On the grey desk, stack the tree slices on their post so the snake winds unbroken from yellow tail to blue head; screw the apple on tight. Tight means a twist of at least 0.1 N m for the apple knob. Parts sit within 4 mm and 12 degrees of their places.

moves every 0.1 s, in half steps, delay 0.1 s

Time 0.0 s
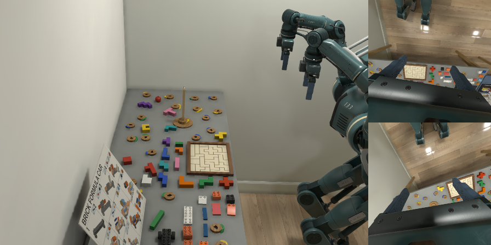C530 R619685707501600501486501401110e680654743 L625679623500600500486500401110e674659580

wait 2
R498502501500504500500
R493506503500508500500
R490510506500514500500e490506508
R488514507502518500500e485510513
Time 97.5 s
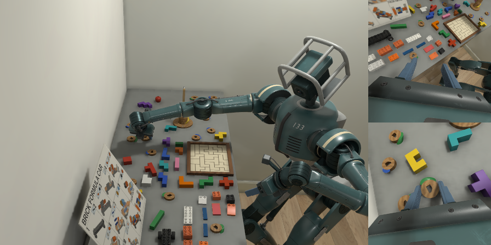C530 R462783698513578561598500480043e528730679 L568735543451571550572500569062e665722504

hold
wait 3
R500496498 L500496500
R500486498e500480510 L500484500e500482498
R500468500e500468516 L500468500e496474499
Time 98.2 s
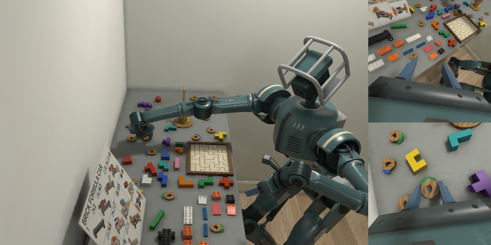C530 R462783698513578561598500480043e528729679 L568735543451571550572500569062e665722504

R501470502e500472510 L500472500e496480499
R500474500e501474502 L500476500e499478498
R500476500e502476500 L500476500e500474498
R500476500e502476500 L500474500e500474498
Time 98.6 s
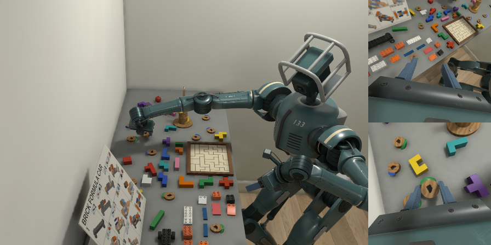C530 R462777698513578561598500480045e527723681 L568729543451571550572500569062e664717504

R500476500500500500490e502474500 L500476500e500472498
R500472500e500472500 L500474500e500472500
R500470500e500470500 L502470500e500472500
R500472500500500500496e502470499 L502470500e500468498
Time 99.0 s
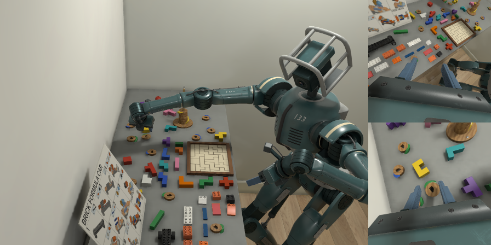C530 R462771698513578561598500480041e527717681 L568723543451571550572500569062e664711504

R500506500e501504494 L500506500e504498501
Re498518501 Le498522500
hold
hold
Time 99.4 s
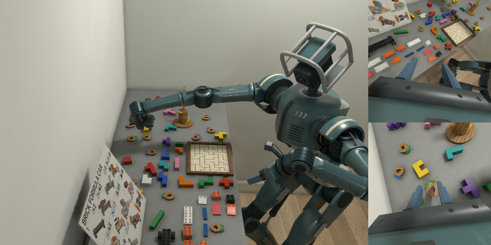C530 R462770698513578561598500480037e527717681 L568722543451571550572500569062e665710504

L500498500
R500502500500500500520
R503500505504496499500
R508496508509490498500
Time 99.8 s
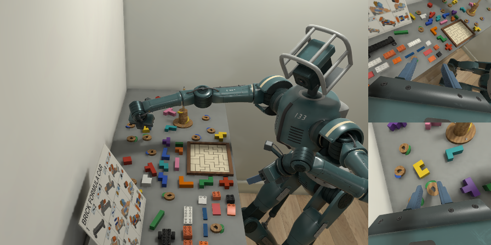C530 R462770698513578561598500480040e527716682 L568722543451571550572500569062e664710504

R506496508513484497500
R500498500517480498500
R497502497516476500500
R500506498513476499500
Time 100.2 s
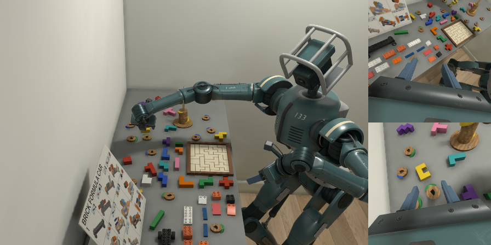C530 R463769699507572569600500491057e527714689 L568722543451571550572500569062e664710504

R504514501508482500500
R502520500506488501500
R502516500
hold
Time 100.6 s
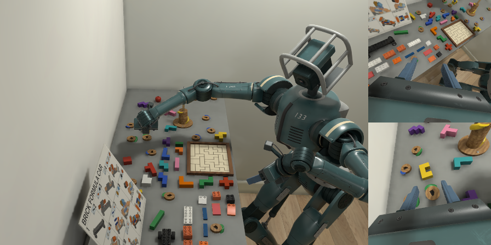C530 R463772699496567574600500505057e528714694 L568722543451571550572500569062e664710504

hold
R500504500
R500522500
R500538500500500498500
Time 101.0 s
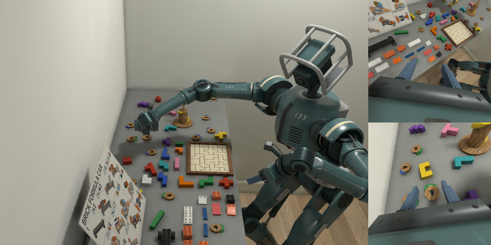C530 R463773699496567575600500506057e528714694 L568722543451571550572500569062e664710504

R500542498
R500538498
R500522500
R500510500
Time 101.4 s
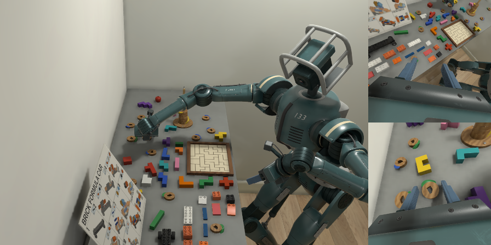C530 R463781699497566575600499506057e528719691 L568722543451571550572500569062e664710504

R498502500
R500500500500498500480
R500500500
hold
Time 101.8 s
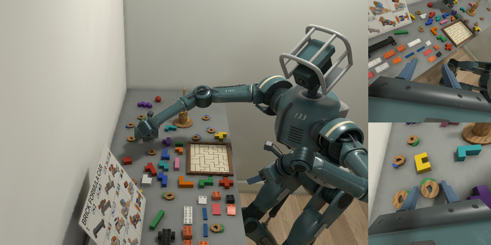C530 R463783699496566575600499506056e528720691 L568722543451571550572500569062e664710504

hold
hold
hold
R500500500500500500493
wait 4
R497478503500494500490
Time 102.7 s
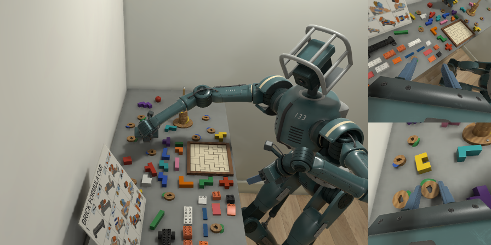C530 R463783699496566575600499507044e528720691 L568722543451571550572500569062e664710504

R496454509500486500500
R493432523498476500500
R490424535500466500500
R490424543500462500500
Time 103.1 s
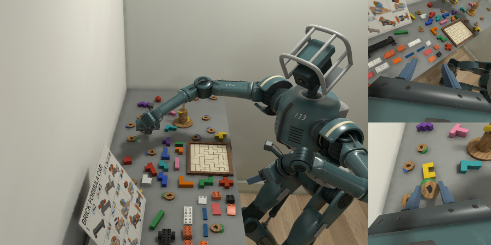C530 R461771702485567573598499521043e528713700 L568722543451571550572500569062e664710504

R494432546500464500500
R498438545500464500500
R502444544500462500500
R507450543500462500500
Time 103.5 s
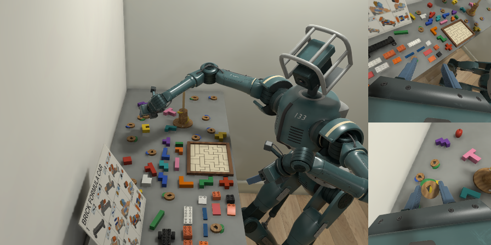C530 R461757712465567566588499548043e536704720 L568722543451571550572500569062e664710504

R509454541500464500500
R511456542500464500500
R513458540500464500500
R518462539500464500500
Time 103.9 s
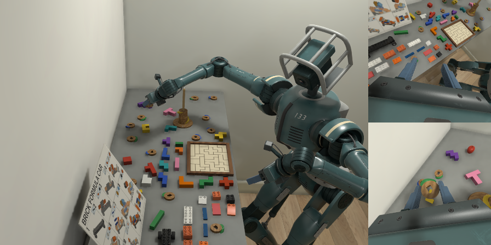C530 R463746721448567553571499570043e548703737 L568722543451571550572500569062e664710504

R520464537500462500500
R522468536500462500500
R525470534500464500500
R527472533500464500500
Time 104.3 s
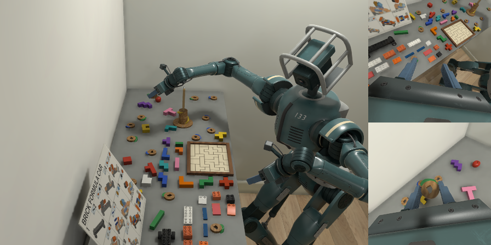C530 R468739729436567536548499587043e563708750 L568722543451571550572500569062e664710504

R530474531500462500500
R530476530500462500500
R533478528500462500500
R534480528500462500500
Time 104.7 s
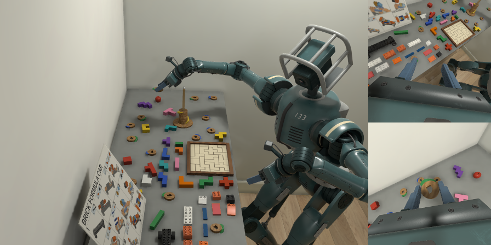C530 R474733736428568517522500597043e577716757 L568722543451571550572500569062e664710504

R535484527500462500500
R535486525500462500500e540534505
R538486523500462500500e533536501
R538488521500462500500
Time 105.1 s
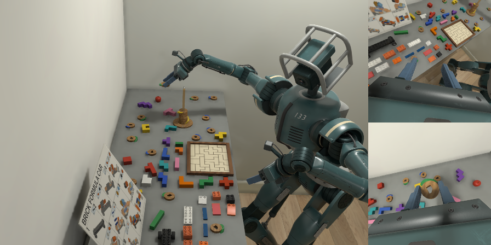C530 R482729741426568495494501600043e588723760 L568722543451571550572500569062e664710504

R538490521502462500500
R539492519502462500500
R539494517500462500500
R540494515500464498500
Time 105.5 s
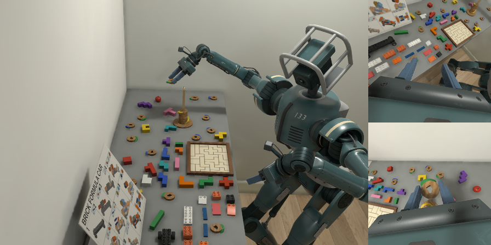C530 R491727745431567474465500594043e594728760 L568722543451571550572500569062e664710504

R540496515500462498500
R538498513500462500500e497508497
R538498513500462500500e490504498
R537500510502462500500e492496500
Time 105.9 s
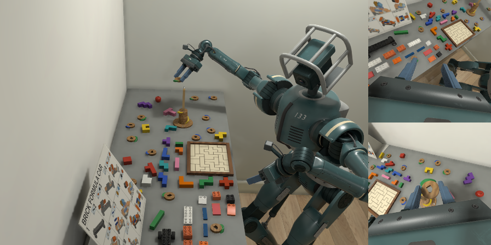C530 R499726749441568456440501580043e594729759 L568722543451571550572500569062e664710504

R535500508502464500500e492494500
R534500506500462500500e486492499
R532502503500462500500
R527504500500464500500
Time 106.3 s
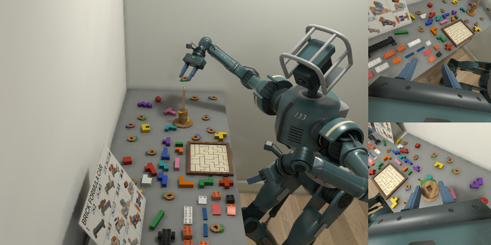C530 R507726750456567441420501560043e592728759 L568722543451571550572500569062e664710504

R521504499500464500500
R513502497500470498500e483472502
R505500495500480498500
R501500494500490500500
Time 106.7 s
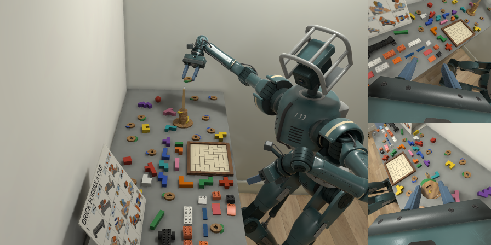C530 R511727750472568432408501539043e589724760 L568722543451571550572500569062e664710504

hold
hold
hold
R491500475500500500504
R481500450
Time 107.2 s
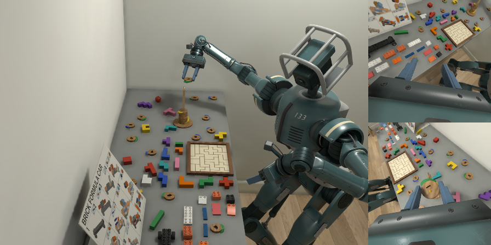C530 R511727749474567431407501536043e588723760 L568722543451571550572500569062e664710504

R479502442
R480506446
R487512466
R493518484
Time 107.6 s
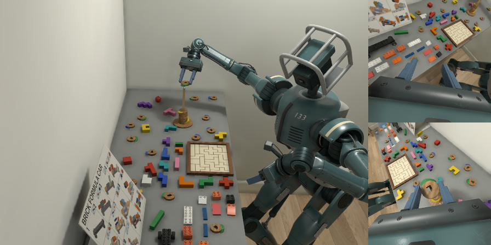C530 R507728738474568431407501536044e588722760 L568722543451571550572500569062e664710504

R499522496
R500522500
R500522502
R500524500
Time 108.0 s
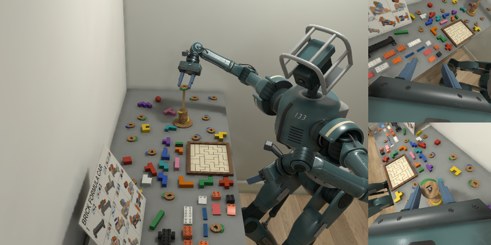C530 R506732736474567431407501536044e589723760 L568722543451571550572500569062e664710504

R500530500
R500540500e511516498
R500558500e513518499
R500574500e516516500
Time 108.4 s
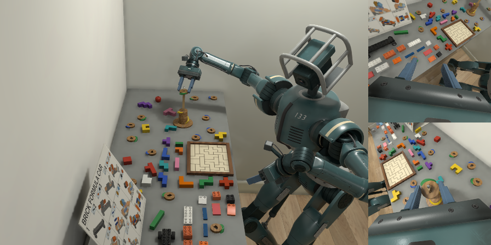C530 R506739736474567431407501536044e591725760 L568722543451571550572500569062e664710504

R501582502e515516499
R501578502e513514499
R500562500e506508499
R500546500e504508499
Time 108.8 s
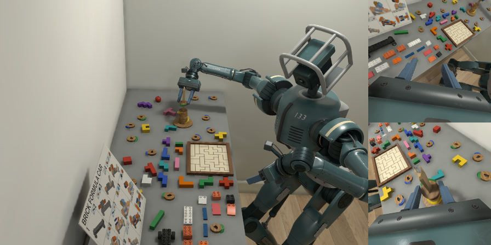C530 R506756736474567431407501536044e594728760 L568722543451571550572500569062e664710504

R500530500
R500518500
hold
hold
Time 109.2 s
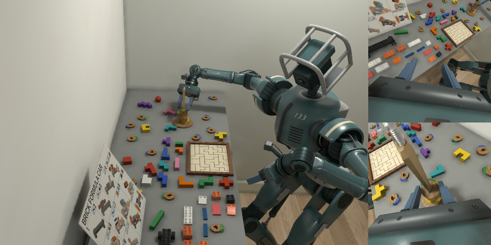C530 R506763736474567431407501536044e594730759 L568722543451571550572500569062e664710504

hold
R500502500500500498516
R501498502500500498522
R507484516502506500500
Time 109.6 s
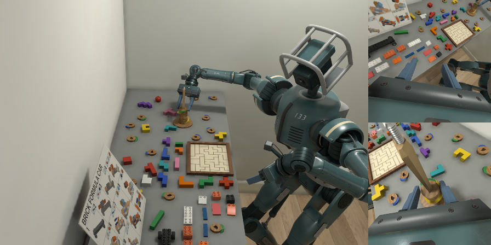C530 R506763736474567431407501536054e594730759 L568722543451571550572500569062e664710504

R513472534502512500500
R522464556502524499500
R526464574502534499500
R526474576502536499500e546512498
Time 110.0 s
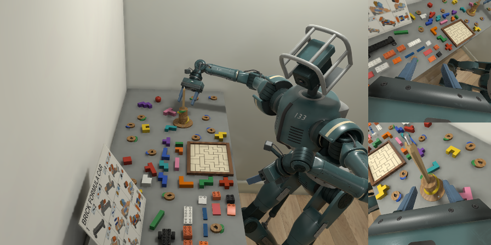C530 R510757745465569436413501549066e599730760 L568722543451571550572500569062e664710504

R520484572502536499500
R515492569502538499500
R512498564503538497500
R509500560503538497500
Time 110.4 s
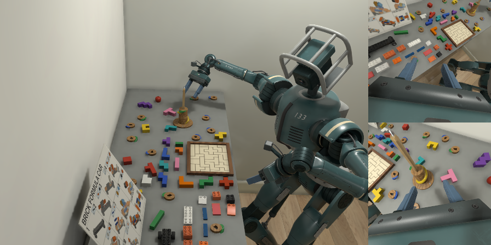C530 R514754761449570450430500571066e608731760 L568722543451571550572500569062e664710504

R505504557503538497500e526506496
R505506557500538498500
R504506552500538498500
R505508550503538497500
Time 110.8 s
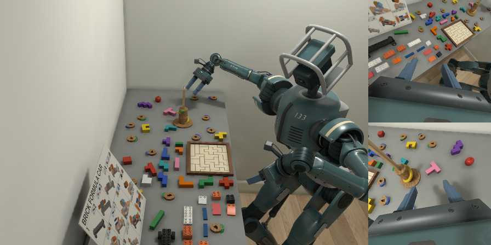C530 R516755773439572467453501588066e614732759 L568722543451571550572500569062e664710504

R503510550503538497500
R501512548500538498500
R502514546500538498500e513502497
R502512544501538496500
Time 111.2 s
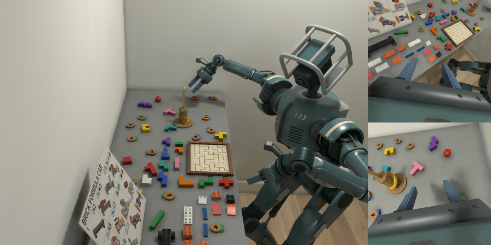C530 R516757784434574486480501598066e618731759 L568722543451571550572500569062e664710504

R503512542501538496500
R503514542501538496500
R503516540500538498500
R504516538500538498500e502496500
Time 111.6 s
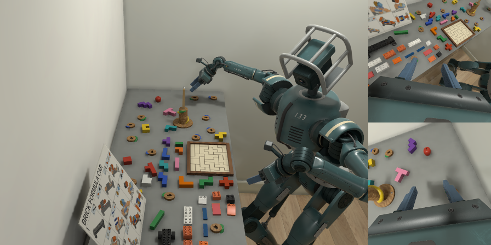C530 R517760794435575506509500600066e620729759 L568722543451571550572500569062e664710504

R504516536499538498500e498496501
R504516534499538498500e495492503
R507518532499538496500e491492504
R507518530499540496500e489494504
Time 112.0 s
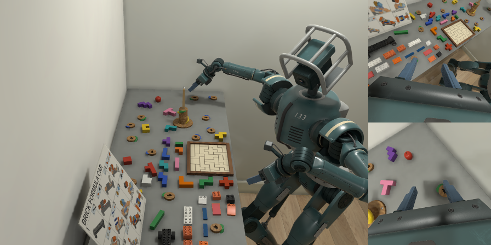C530 R518763801440577524537500593066e620728759 L568722543451571550572500569062e664710504

R508520528499540498500
R509520525499538498500
R511522523499538498500
R510524519499538498500
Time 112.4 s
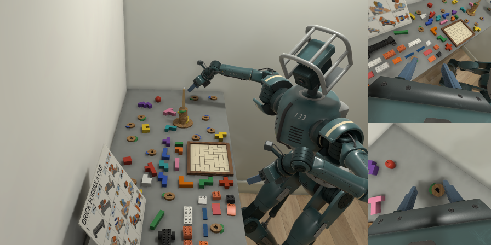C530 R520768807452578540563500578066e618726760 L568722543451571550572500569062e664710504

R509524516499536498500e484506500
R508522510499532498500
R503516505498522500500
R501508502500512500500
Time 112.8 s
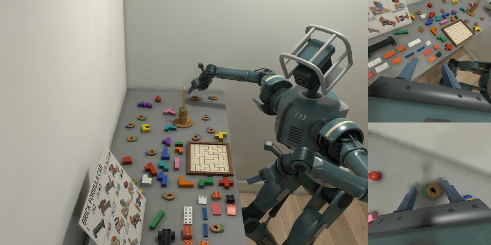C530 R521772810464579549580499560066e614727760 L568722543451571550572500569062e664710504

R502504500
hold
hold
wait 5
R500520498
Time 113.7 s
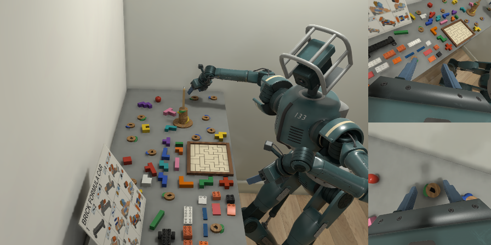C530 R522773810465579551582499557066e613727760 L568722543451571550572500569062e664710504

R500540498
R500544500
R500536500
R500522500
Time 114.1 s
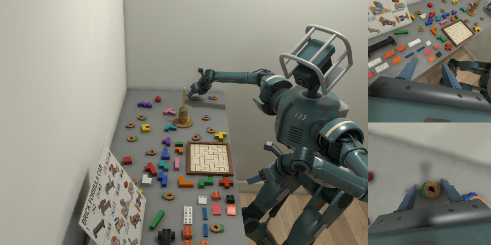C530 R522780810466579551582499557066e612728760 L568722543451571550572500569062e664710504

R500510500
Re500508498
hold
hold
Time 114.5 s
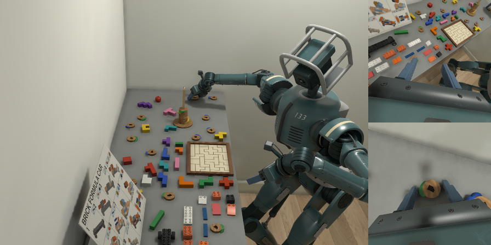C530 R522783810465579551582499557066e612729760 L568722543451571550572500569062e664710504

R500502500500500500479
hold
hold
hold
